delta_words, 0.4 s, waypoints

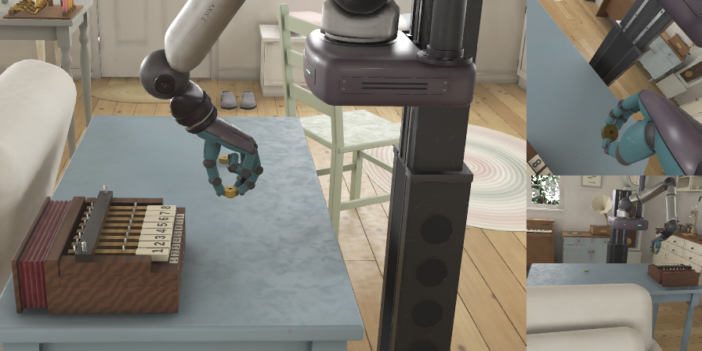R -44 504 1240, 0 100 0, 92 0 38, 19, tips 15 30 124, 24 63 125, 6 65 125, -10 41 57, -22 42 51. Base. Camera 1431, 1 36 93, 100 -2 0

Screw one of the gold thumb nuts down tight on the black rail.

R left 137 up 7 away 35 cw 12 close 14t502515495i498492498m500494497r500501500l501499500 B500500500
